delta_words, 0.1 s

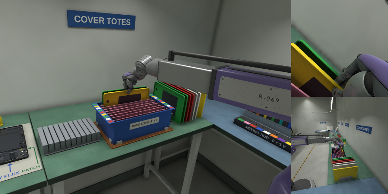R -55 369 951, -1 97 24, -52 -21 83, 0, tips 15 41 122, 24 54 121, 6 53 123, -8 28 64, -17 31 57. Base. Camera 539, 3 38 92, 100 -9 0

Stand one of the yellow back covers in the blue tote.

R right 1 down 2 tipaway 0t500499500i500501500m500501500r500500500l501500500 B500500500
